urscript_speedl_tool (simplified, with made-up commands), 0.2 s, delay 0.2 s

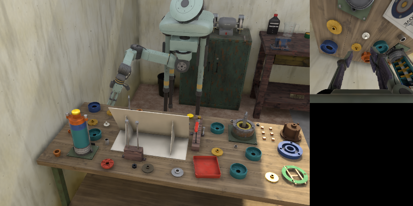R -297 955 1551, -42 90 -8, 19 0 -98, 48. Base. Camera 1142, 0 53 85, 100 0 0

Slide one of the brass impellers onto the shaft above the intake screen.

speedl(in_tool([-0.091, -0.035, 0.217, 0.09, -0.05, 0.17]), a=5)
rq_move(182)
set_base([0.000, 0.000, 0.00])
